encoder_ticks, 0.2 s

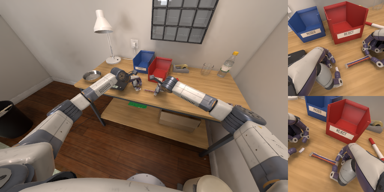R joints 67 21 -76 84 38 -62 82, 668 5 746, 6 37 -93, 99 -15 1, 6, tips 18 31 107, 18 61 109, 6 44 63, -10 43 56, -22 41 51. L joints 57 33 -52 78 64 -56 32, 687 124 758, -7 -43 -90, -99 15 0, 16, tips 17 -25 106, 17 -69 108, 6 -43 74, -10 -40 66, -21 -40 59. Torso joints 534. Head 8 46. Camera 130 12 1247, 69 10 -71, 15 -99 0
2811,2290,1186,2998,2478,1344,2980,6,18,31,107,18,61,109,6,44,63,-10,43,56,-22,41,51,2693,2421,1452,2932,2775,1413,2408,16,17,-25,106,17,-69,108,6,-43,74,-10,-40,66,-21,-40,59,534,2144,2567

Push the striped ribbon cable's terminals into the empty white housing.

2810,2289,1186,2997,2478,1344,2981,0,18,37,103,19,53,105,6,44,63,-10,43,56,-22,41,51,2697,2423,1444,2932,2779,1417,2411,16,17,-25,106,17,-69,108,6,-43,74,-10,-40,65,-21,-40,59,534,2144,2567
